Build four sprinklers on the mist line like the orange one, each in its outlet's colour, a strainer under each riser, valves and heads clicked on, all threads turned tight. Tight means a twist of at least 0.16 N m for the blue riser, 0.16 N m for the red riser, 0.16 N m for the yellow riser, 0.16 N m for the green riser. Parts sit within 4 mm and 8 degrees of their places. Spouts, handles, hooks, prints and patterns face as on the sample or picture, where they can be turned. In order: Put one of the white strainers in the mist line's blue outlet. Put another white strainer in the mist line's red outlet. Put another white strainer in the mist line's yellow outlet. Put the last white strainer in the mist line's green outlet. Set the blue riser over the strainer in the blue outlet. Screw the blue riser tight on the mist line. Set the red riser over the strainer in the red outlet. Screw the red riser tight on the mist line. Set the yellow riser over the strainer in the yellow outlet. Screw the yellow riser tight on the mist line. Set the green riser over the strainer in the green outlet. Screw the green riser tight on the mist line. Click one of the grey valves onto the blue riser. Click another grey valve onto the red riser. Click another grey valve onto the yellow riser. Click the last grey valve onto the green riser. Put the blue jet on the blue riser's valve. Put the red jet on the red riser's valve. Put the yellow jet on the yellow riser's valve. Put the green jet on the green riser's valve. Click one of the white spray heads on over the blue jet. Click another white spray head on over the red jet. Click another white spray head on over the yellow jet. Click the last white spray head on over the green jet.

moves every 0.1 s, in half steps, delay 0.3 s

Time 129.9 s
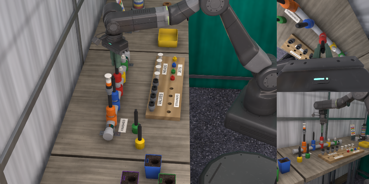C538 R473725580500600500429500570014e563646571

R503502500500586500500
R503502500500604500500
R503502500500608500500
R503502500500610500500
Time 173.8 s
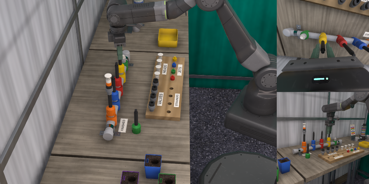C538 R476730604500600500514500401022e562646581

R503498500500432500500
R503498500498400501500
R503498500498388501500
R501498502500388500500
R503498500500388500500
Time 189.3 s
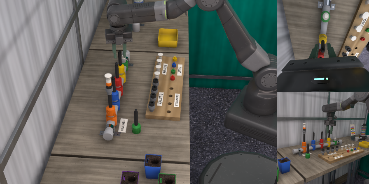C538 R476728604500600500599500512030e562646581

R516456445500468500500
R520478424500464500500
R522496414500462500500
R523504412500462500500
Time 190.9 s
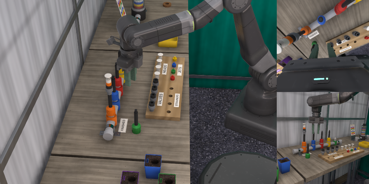C538 R489722544500600500548500588030e578637558

R515534448499466498500
R510526464497474500500
R507516477498482501500
R505506491500490500500
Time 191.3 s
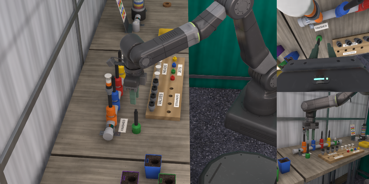C538 R493731529500600501521499598030e577639551

R503500498
hold
hold
hold
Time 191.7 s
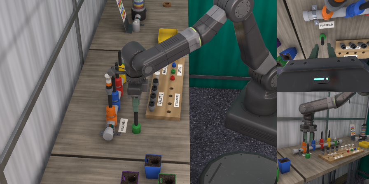C538 R494734525501600500510500600030e577640549

hold
R501498502
R500498503
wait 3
R503524500
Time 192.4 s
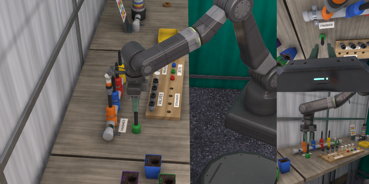C538 R494734525501600500510500600030e576641549

R503548500
R502556499
R501546502
R501526502
hold
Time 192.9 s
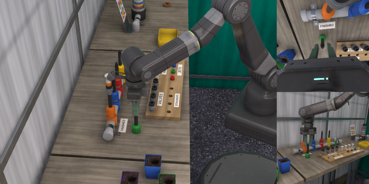C538 R494741525501600500510500600030e575642548

R503498500
hold
R503498500498500501478
hold
hold
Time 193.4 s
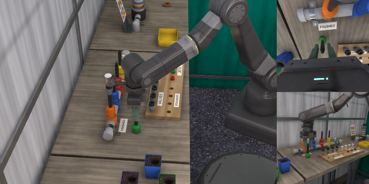C538 R494746525501600500510500600030e572644547

hold
hold
hold
R501494502
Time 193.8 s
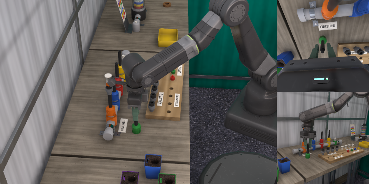C538 R494746525500600500510500600017e573643547

R502476503500496500500
R503454510500490500500
R503448543500486500500
R504454580500486500500
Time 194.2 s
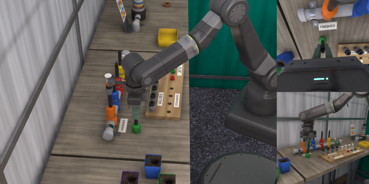C538 R494745525500600500510500600014e573643547

R507464604500486500500
R507472611503484500500
R507478614503484500500
R507478614500486500500
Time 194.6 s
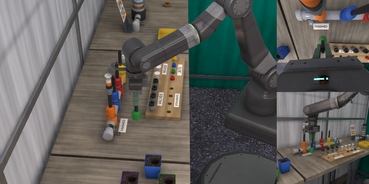C538 R494735536500600499500501600014e577639552

R507478614500486500500
R507478614500484500500
R505478612502484499500
R504478613503486500500
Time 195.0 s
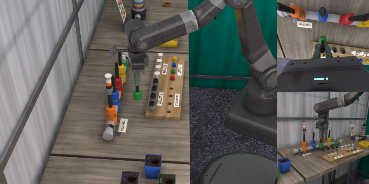C538 R495730561500600499488501599014e580635563

R498478612501486502500
R493478612500486500500
R483480609500484500500
R471480606501484502500
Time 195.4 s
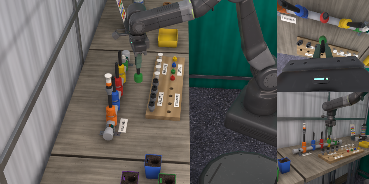C538 R496726585500600500477500597014e582634572

R458480603503486500500
R448484596502486499500
R446490584500484500500
R454498571501486502500
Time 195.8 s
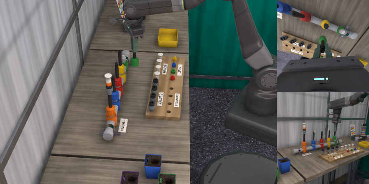C538 R491721609500600500466500594014e577636581

R469506549501488502500
R484512528500490500500
R496508511
hold
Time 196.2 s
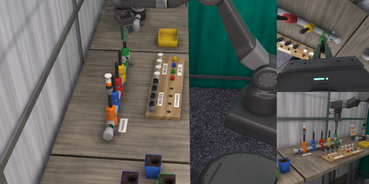C538 R480720626500600500456500590014e565645590

R503498500
hold
hold
R502498499
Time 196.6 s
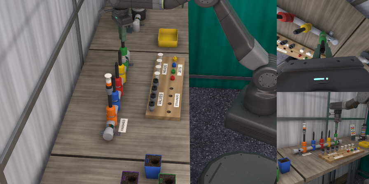C538 R478722628500600500453500588014e562648592

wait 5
R504498499
hold
hold
hold
R502502499
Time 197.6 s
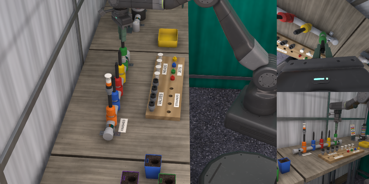C538 R478722628500600500453500588014e562648592

R502506499
R502510499
R503512500
R503514500
R501518502
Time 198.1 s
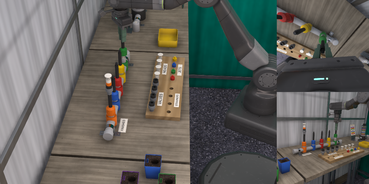C538 R478723628500600500453500588014e562648592

R501520502
R503518500501508502500
R504510499501544502500
R503502500500584500500
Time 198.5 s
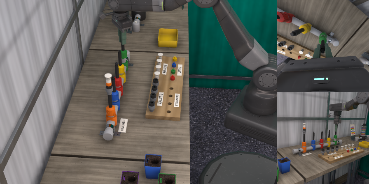C538 R478726628500600500453500588014e561649592

R503502500500606500500
R503502500500610500500
R503502500500610500500
R503502500500610500500
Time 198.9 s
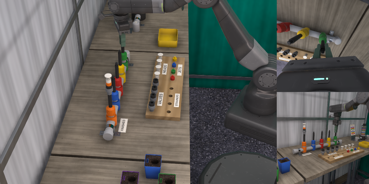C538 R478729628500600500483500598014e561649592

R503502500500610500500
R503502500500610500500
R503502500500610500500
R503502500500610500500
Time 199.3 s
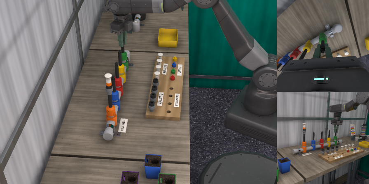C538 R478729628500600500559500580014e561649592

R503502500500610500500
R503502500500610500500
R503502500500610500500
R503502500500610500500
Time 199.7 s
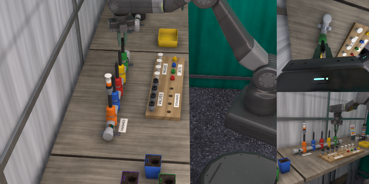C538 R478729628500600500599500512014e561649592

R503502500500610500500
R503502500500610500500
R503502500500610500500
R503502500500604500500
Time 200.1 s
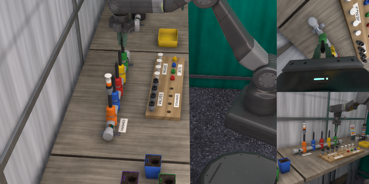C538 R478729628500600500577500437014e561649592

R503502500500566500500
hold
hold
R503502500500502500500
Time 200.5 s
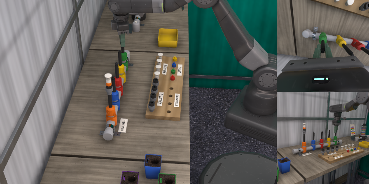C538 R478729628500600500509500400014e561649592

hold
hold
R503502500500500500510
R503502500500500500508
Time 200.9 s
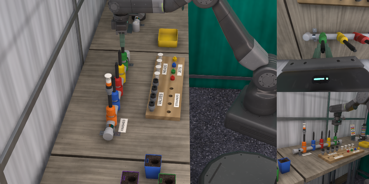C538 R478729628500600500499500400014e561649592

hold
hold
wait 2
R504498499500492500500
R503498500500454500500
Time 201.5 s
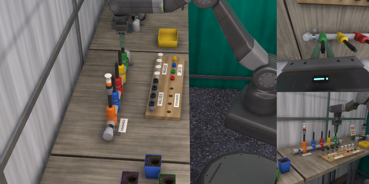C538 R478729628500600500498500400022e561649592

R503498500500412500500
R503498500500392500500
R503498500500388500500
R502498499500388500500
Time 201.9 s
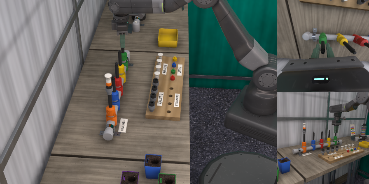C538 R478729628500600500513500401022e561649592

R502498499500388500500
R503498500500388500500
R503498500500388500500
R503498500500388500500
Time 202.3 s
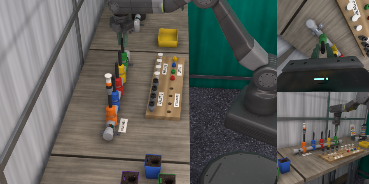C538 R478729628500600500581500441022e561649592

R503498500500388500500
R503500500500388500500
R502500499500388500500
R502498499500388500500
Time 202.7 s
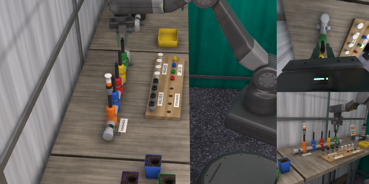C538 R478729628500600500598500521022e561649592

R503498500500388500500
R503498500500388500500
R503498500500388500500
R503498500500390500500
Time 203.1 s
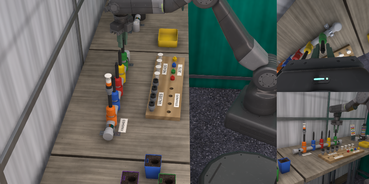C538 R478729628500600500550500587022e561649592

R503498500500390500500
R503498500500388500500
R502498499500388500500
R502498499500388500500
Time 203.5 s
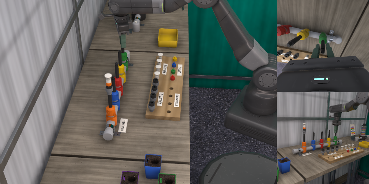C538 R478729628500600500470500595022e561649592

R503498500500388500500
R503498500500388500500
R503498500500388500500
R502500499500388500500
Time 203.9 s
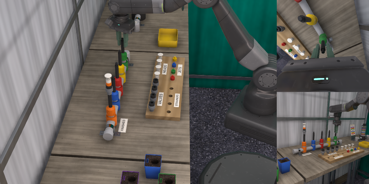C538 R478729628500600500409500542022e561649592

R503500500500388500500
R503498500500388500500
R503498500500396500500
R503498500498434501500
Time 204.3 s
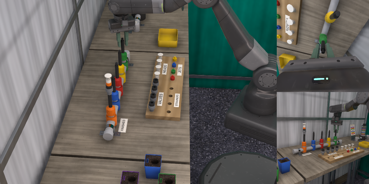C538 R478729628500600500408500460022e561649592

hold
R503498500500496500500
hold
hold
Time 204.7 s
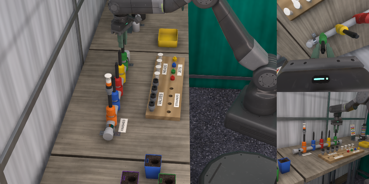C538 R478729628500600500455500411022e561649592

R503498500500502500486
hold
hold
hold
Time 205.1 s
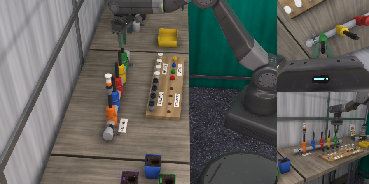C538 R478729628500600500457500410022e561649592

hold
hold
R501498502501508502500
R501498502501546502500
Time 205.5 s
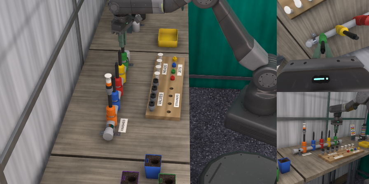C538 R478729628500600500456500410014e561649592

R501498502500588500500
R501498502501608502500
R503498500501612502500
R501498502500612500500
R504498502500612500500
